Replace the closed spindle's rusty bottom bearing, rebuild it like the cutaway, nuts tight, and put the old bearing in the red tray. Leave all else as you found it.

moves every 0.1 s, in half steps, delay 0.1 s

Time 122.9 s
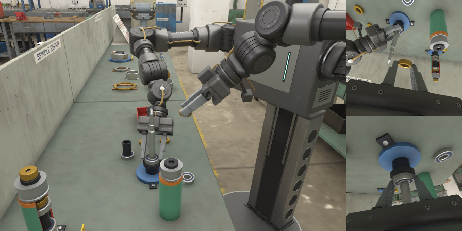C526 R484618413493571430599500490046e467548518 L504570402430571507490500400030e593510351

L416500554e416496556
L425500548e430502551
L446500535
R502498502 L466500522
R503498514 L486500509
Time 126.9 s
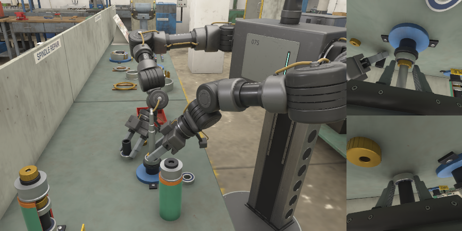C526 R460628436453571447575500434046e466552526 L483615415430571507490500400048e566541362

R515408486500484500500e497434505
R522398479500478500500e501426506 L502498502
R523392476500474502500e503430514 L514496499
R525394476500474500500e505434515 L530496497
R523392476500474500500e507434515 L556492495
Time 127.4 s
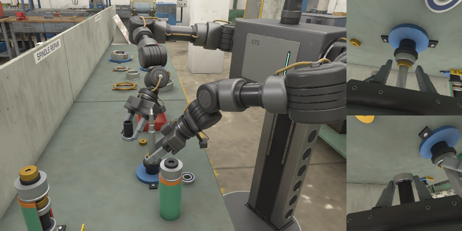C526 R464604432463571440585500447046e466534529 L485615415430571507490500400056e567541361

R528394477500472500500e509438514 L580496492500502500514
R528392477498472500500e512440509 L593508485500504502500
R529396475498472500500e514440509 L596528478500508500500
R536404467500472500500e515448495 L588544474500512500500
R546416457500470500500e514458480 L576546473500512500500
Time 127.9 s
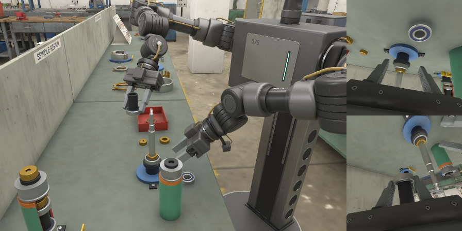C526 R470581427476571433594500466046e468522531 L503616412430571509488500401070e578542352

R558450448500470500500e512476462 L558540477500510500500
R559482445500474500500e510492453 L538524485500508500500
R548500458498482500500e507500459 L517512494
R529502475498490500500
R514502489
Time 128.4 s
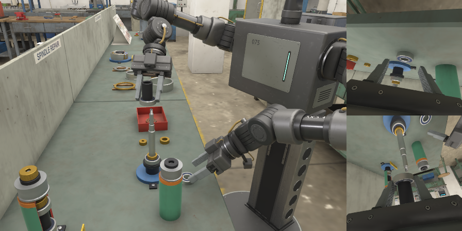C526 R483570415492571430599500488046e471516523 L515624407431571514480500402070e593552344

hold
hold
hold
R500510502 L496506501
R499526504 L490512502
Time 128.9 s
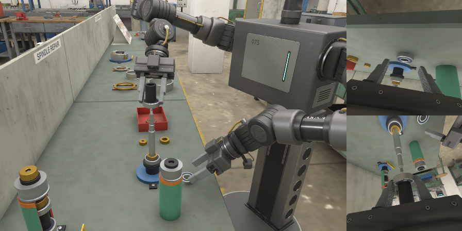C526 R485570413493571430599500490046e471516521 L515624407431571514480500402070e593552344

R499550504 L482522504
R500566502 L479526505
R500572502 L480524504
R500566502 L486516503500500500460
R500552502e493534497 L494508501500500500460
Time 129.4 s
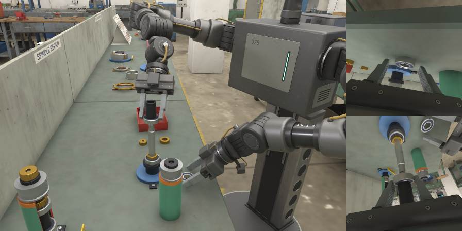C526 R484584414493571430599500490046e469525520 L511629408431571514480500402070e590556345

R502540500e497524495 L500502502500500500460
R502532500502500500500e499516494 L502498500500500500460
R500530500504500499500e500516490 L502498500500500500460
R498528500e499514494 L500498500500500500490
R498540500 L500500500500500500490
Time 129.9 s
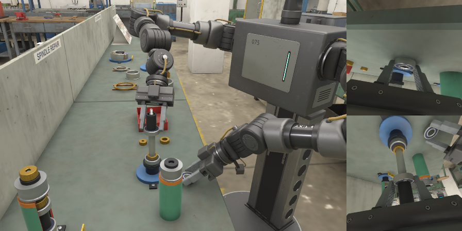C526 R485593414493571430599500490046e468532519 L511630408431571514480500402045e590557346

R498548500 L498502498500500500490
R498552500 L498500498
R500550500502500500500 L498488498
R500550502 L498470498
R500554502 L499444494e496442499
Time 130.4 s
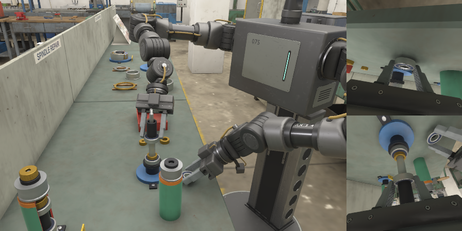C526 R485599414492570429599500490046e467536519 L511628408431571514480500402045e589557346

R498558502 L500418490502498500500
R500546500 L500398484500496500500
R500530500502500500500 L502386481500494500500
R498532500 L503382477500492500500e514390507
R498542500 L502386473500492500500e523392509
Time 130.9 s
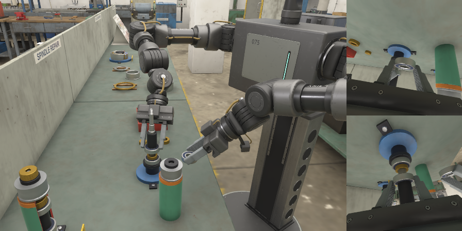C526 R485608414493570429599500490046e467543519 L511606405430570512483500402045e590538345

R498544498506498499500 L500388471500494498500e533400509
R498538500 L500388471500494498500e539410510
R498528500506500501500 L500392473500494500500e540420512
L499404478500494500500e536432512
L496430482500496500500e527452510
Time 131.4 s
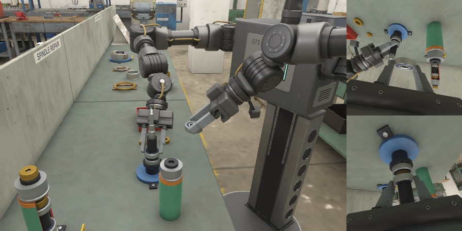C526 R484612414493571430600500490046e467546519 L512578399430571508488500401045e598514347

L495456487
L496480493500498500500
hold
hold
hold
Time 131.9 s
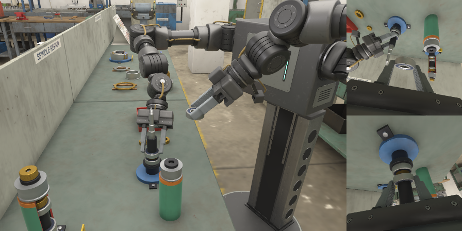C526 R484612414493571430600500490046e467546519 L512569398430571507490500400045e602507349

hold
L497502497
L495502495
L494504493
L494504493
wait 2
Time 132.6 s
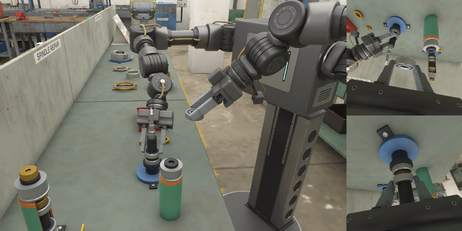C526 R484612414493571430600500490046e467546519 L512570397430571507490500400045e602507349

L496502499
R498518500504500499500 L486502503
R500512500502500500500 L474502512
R500506500 L454502525
R500502502500500500525e500492498 L435502539
R500500502 L419502549
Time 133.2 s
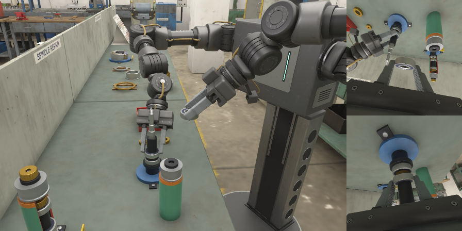C526 R484612414493571430599500490046e467546519 L507570399430571507490500400045e597507351

L412502555e413494552
L417500552e420494553
L427498547e431500548
L446498535e451502538
R502500502 L466500522e471502525
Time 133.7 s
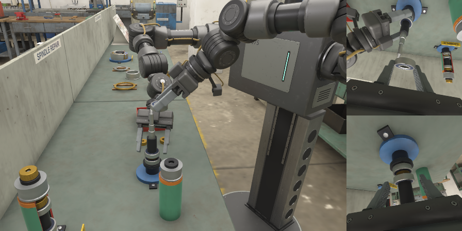C526 R484612414493571430599500490071e467545519 L486571413430571507490500400045e575506365

R503498514 L485500507e488500511
R505496532 L497500503
R506494560
R508494578502498500488
R509500576506494499500
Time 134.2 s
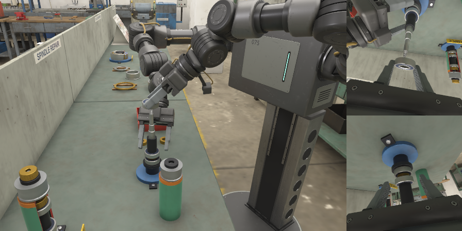C526 R485611420493571430600500490071e466544524 L483571414430571507490500400045e573506367

R510508561514488499500
R511516547522482499500
R514520542529478500500
R514522542531476501500
R512522544531476503500e505464476
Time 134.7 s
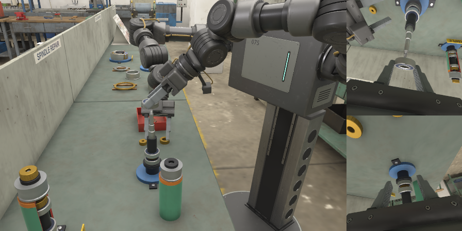C526 R488614436502581442600500503059e465539532 L483571415430571507490500400045e573506367

R510520545531476503500e507462470
R511520547532476505500
R510520545532476505500
R508520545530476507500
R508522545531476509500
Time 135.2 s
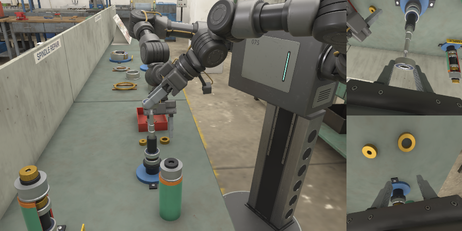C526 R491618446508593464598500522059e467533526 L483571415430571507490500400045e573506367

R508520545529476510500
R506518546529478512500
R506518544529478512500
R505516540525478513500
R503512532521482510500
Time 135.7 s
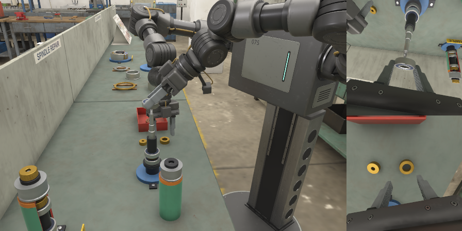C526 R492624459504600492590500543059e470528514 L483571415430571507490500400045e573506367

R502508520514490507500
R502502508507496503500
R500500502
hold
hold
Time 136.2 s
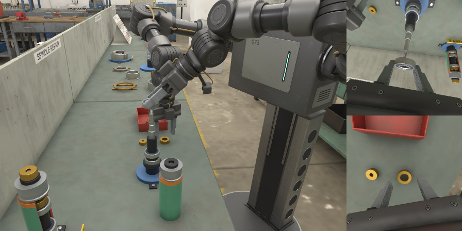C526 R493625462500600500587500549059e471527511 L483571415430571507490500400045e573506367

hold
hold
L504496501
L505496503
hold
hold
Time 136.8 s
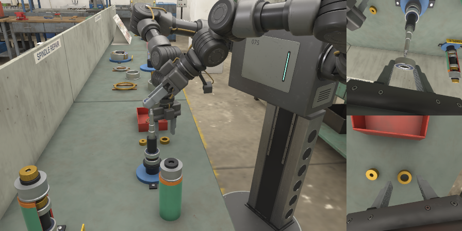C526 R493625462500600500587500549059e471527511 L483570415430571507490500400045e573506367

hold
R500514502 L500510500
R501530504 L500522500
R501538504 L500544500
R500532500500500500460 L498558500
R500518500500500500460e499508496 L500566500
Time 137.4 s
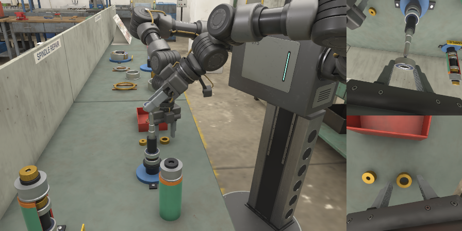C526 R493630463500600500587500549059e470531511 L483574415430571507490500400045e572509366

R500506500498500500460e502500498 L500562502
R500500500498500500460 L502554502
L502546502e491530496
L500538500e493522497
L500532498500500498500e494518499
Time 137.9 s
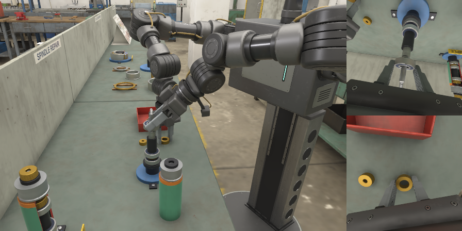C526 R493632462500600500587500549037e470532510 L483590415430571507490500400045e568520365

L500530498e494516499
R500496500 L497530497499500496500
R498484500 L499540496
R498466498 L499548496
R497442497502490500500 L499544496
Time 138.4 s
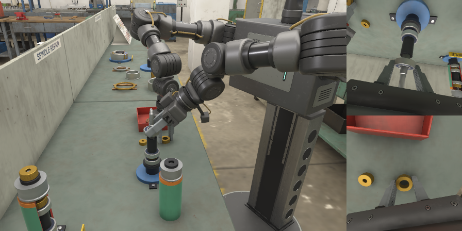C526 R493630463500600499587500549037e470530511 L483594415429570507490500400045e567523364

R497422495502480500500 L497538495501500494500
R497414495500470500500
R496416493500464500500e518430514
R494418493502460500500e521430512
R494418491502458500500e523434511
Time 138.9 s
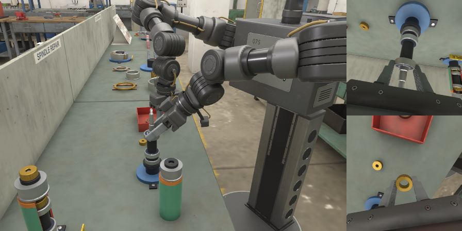C526 R493611462499600499574501567037e474514514 L483596415429570507490500400045e567524364

R494416491500458498500e524438515
R494418491500460498500
R494418491500460500500
R494418491502458500500
R494418491502458500500
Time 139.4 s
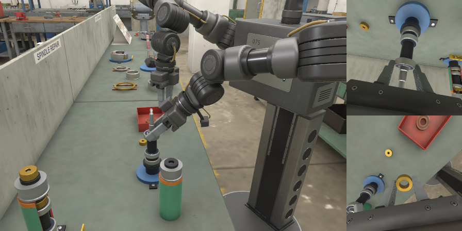C526 R493589461500600499546501589037e480499518 L483596415429570507490500400045e567524364

R494422491500460500500
R494436493500468500500
R494452493502476500500
R495476495502488500500
R495492495
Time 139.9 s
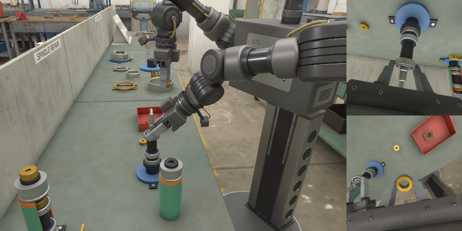C526 R493573460499600500519500598037e486490520 L483596415429570507490500400045e567524364

hold
R495504497500500498500
R495504497
hold
R493502497500478500500e506492501 L499524496
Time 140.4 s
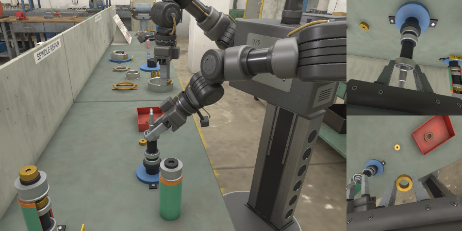C526 R493572460500600500519500598037e485490520 L483596415429570507490500400045e567524364

R495502497500440500500 L499518496499500494500
R495502497500408500500 L499512496499500496500
R497500497500396500500 L500506498500500498500
R498500498500394500500e512484499 L500504498500500498525
R500500498500394500500 L500502498
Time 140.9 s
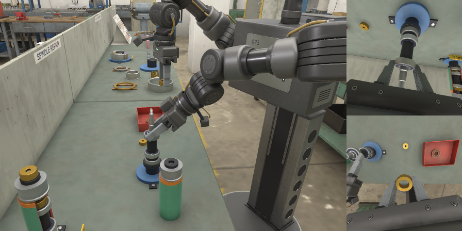C526 R492573459500600500458500591037e487489521 L483596415429570507490500400045e567524364

R500500500500394500500
R500498500500396500500
R500498500500396500500e512486499
R500500500500394500500
R500500500500394500500 L510498500
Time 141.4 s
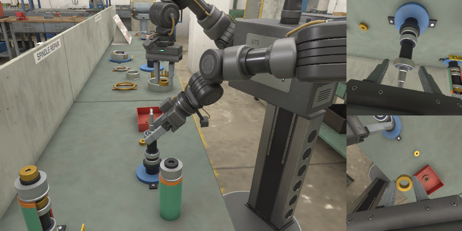C526 R492572459500600500403500523037e490485520 L483597415430571507490500400070e567524364

R500500500498394500500 L522498497
R500500500500396500500e515484501 L546496496
R502500500500396500500 L572494494
R502498500500396500500 L593498487500502502500e553486461
R502498500500394500500 L600510479501502506500
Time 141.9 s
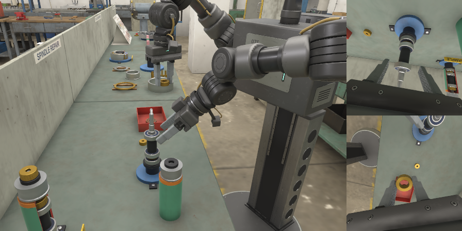C526 R492573459500600500428500430037e493481520 L496596414430571507490500401070e574522359

R499500496500414500500 L595524468502504508500
R498500484500448500500 L584536452500506508500
R494500464500470500500 L565540432500506510500
R491500443500472500500 L547540418502506510500
R490500428500466500500 L530540407502506510514e634580447
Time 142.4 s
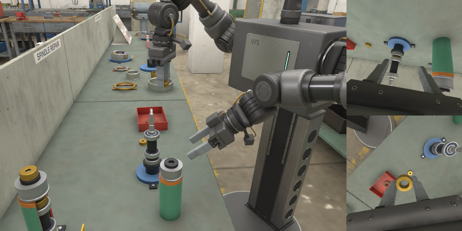C526 R491572455500600500467500406037e495481517 L514602403425566510486500401070e593532345

R489498423500464502500 L510536401502506510500
R487498423498464502500 L494532401500506510500
R487498423498464500500 L481526406500506510500
R487500423498462500500 L476522421502504508500
R487500423500462500500 L479516443501504506500
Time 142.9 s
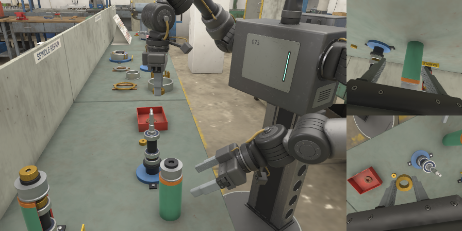C526 R488572435500600500498500400037e501483499 L514611379421559515481500402084e619548336

R487500423500462500500 L487508468501502504500
R489498425500464500500
R490498437498470500500
R494498454498478500500
R496500474498486500500
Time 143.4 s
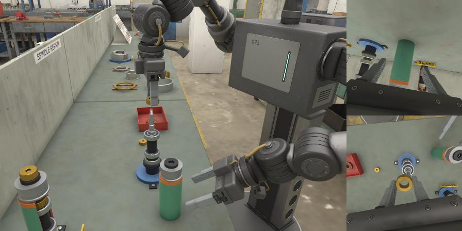C526 R485572416500600500529500404037e511491479 L512612373420557517480500402084e621551336

hold
hold
hold
hold
R500510500
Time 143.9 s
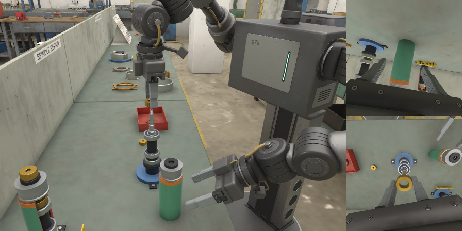C526 R485572415500600500532500405037e512491478 L512612373420557516480500402084e621551336

R500522500
R500538502
R500548502
R500556500
R500556500
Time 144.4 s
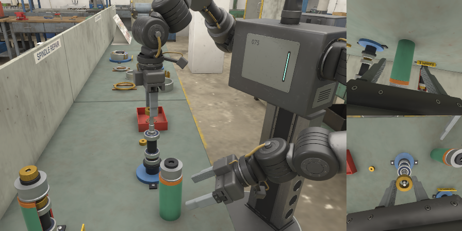C526 R485580415500600500532500405037e509494478 L512612373420557516480500402084e621551336

R500550500
R500542500
R500530502
R500522502
R500516502
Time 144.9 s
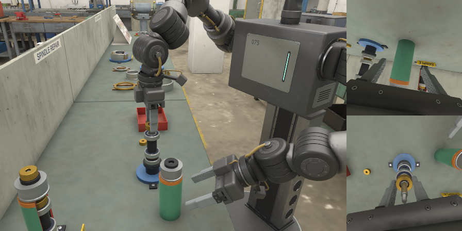C526 R485591415500600500532500405037e506500476 L512612373420557516480500402084e621551336

R500514500500508500500
R500508500500544500500
R498504500500584502500
R498502500500610500500
R498502500500614500500
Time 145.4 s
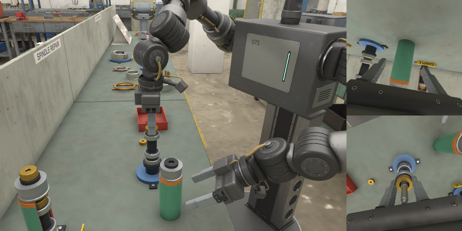C526 R485593415500600499485500401036e502504476 L512612373420557516480500402084e621551336

R498502502500616500500
R498502502500616500500
R498502502502618500500
R498502502500616500500
R499502504500616500500
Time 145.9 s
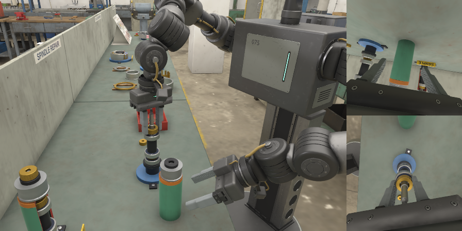C526 R485593415500600499409500459036e499510476 L512612373420557516480500402084e621551336

R501502504500616500500e492514500
R501502504500616500500e498504498
R501502504500614498500e500498500
R503502503500616498500e500498500
R503502503500616498500
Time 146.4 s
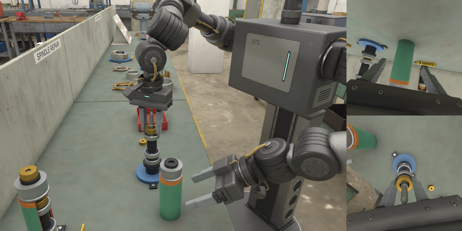C526 R484593415500600500410500545036e498512476 L512612373420557516480500402084e621551336

R503502503500616498500e498502500
R503502503500614498500e498498502
R505502503500614498500e498498502
R505502503500614498500e497500503
R505502503500616498500e495504503
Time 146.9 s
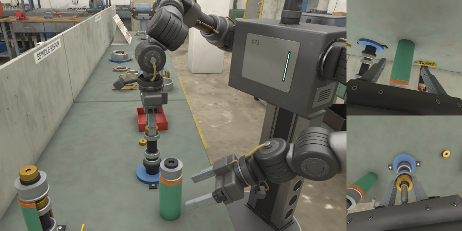C526 R484594415500600500488500599036e498512475 L512612373420557516480500402084e621551336

R504502501500614500500e498504500
R504502501500616500500e498504500
R504502501500616500500e498500502
R504502499500616500500e498502502
R504502499498614500500e498500500
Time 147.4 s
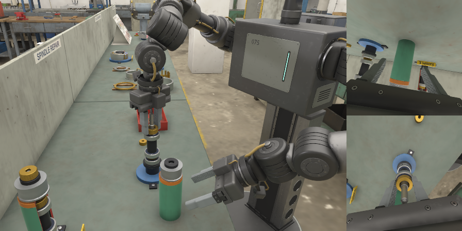C526 R484594415500600500577500564036e498512476 L511612373420557516480500402084e621551336

R504502499498614500500e498500500
R502502500500614500500e500498502
R502502498500614500500e500502500
R502502498500614500500e498504500
R502502498500616500500e498502500
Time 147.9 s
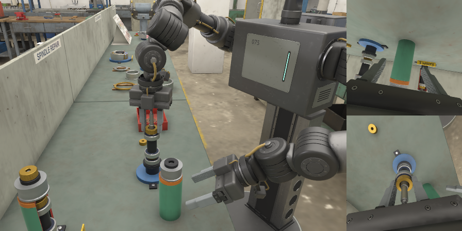C526 R485594416500600500593500462036e498512476 L512612373420557516480500402084e621551336

R500502498500614500500
R500502498500606500500
R500502498500596500500
R500502498500574500500e489534496
R498502500500542500500
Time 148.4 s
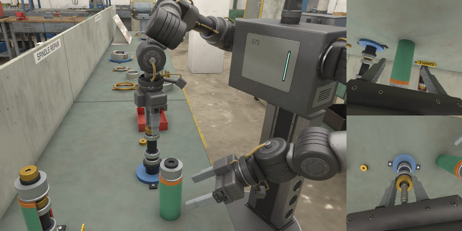C526 R485594415500600500532500405036e496517475 L512612373420557516480500402084e621551336

hold
hold
hold
R498502500500500500514
hold
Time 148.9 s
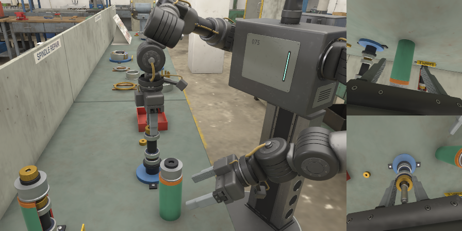C526 R485594415500600500526500404036e495518475 L512612373420557516480500402084e621551336

hold
hold
R502498500500494500500
R502498500500458502500e509476504
R500498500500416500500e515460505
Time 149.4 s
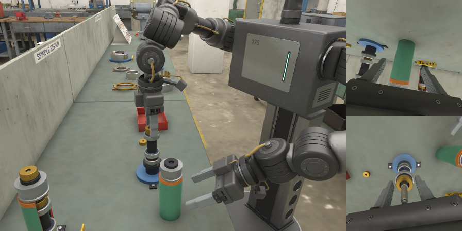C526 R485594415500600500535500406050e496517475 L512612373420557516480500402084e621551336

R498498502500388500500
R500500502500382500500
R500500500500380500500
R500500500500382500500
R500498500500384500500
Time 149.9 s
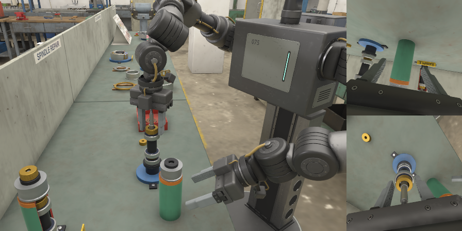C526 R485594415500600500598500479050e499510476 L512612373420557516480500402084e621551336

R502500502500382500500
R500498500500380500500
R500500500500382500500e506490501
R500500500500382500500e502496502
R500500500500380500500e497502503
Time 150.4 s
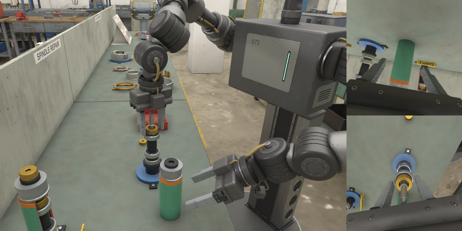C526 R485594415500600500576500565050e501506476 L512612373420557516480500402084e621551336

R498498500500382500500e498500502
R500498500500382500500e500500500
R500500502500382500500e500498502
R500500500500380500500e500500500
R500500500500382500500e500500500
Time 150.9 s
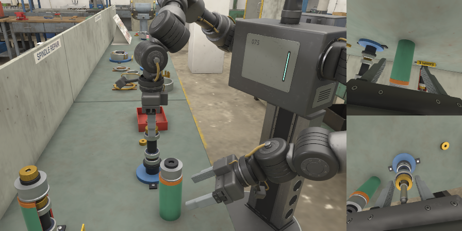C526 R485594415500600500485500599050e501506476 L512612373420557516480500402084e621551336

R500500500500382500500e500500500
R500500502500382500500e498500502
R500500500500382500500e500500500
R500500500500382500500e500500500
R500498500500382500500e500500500
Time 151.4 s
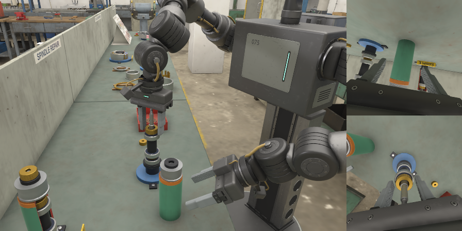C526 R485594415500600500404500529050e501506476 L512612373420557516480500402084e621551336

R500498500500382500500e500498502
R500500500500380500500e500500500
R500500500500382500500e500500500
R500500500500382500500e498502500
R500500500500382500500e500498500
